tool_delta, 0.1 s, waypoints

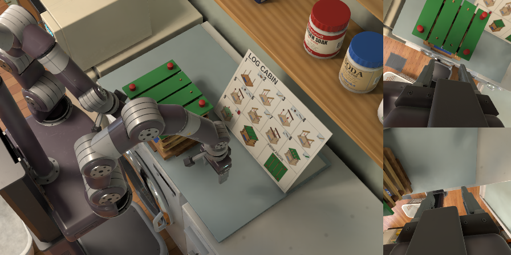R 33 1480 719, 0 100 0, 57 1 -82, 68. L -242 1396 893, 30 88 36, 77 0 -64, 60. Base. Camera 1694, -2 86 51, 100 3 0

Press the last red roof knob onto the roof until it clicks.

done
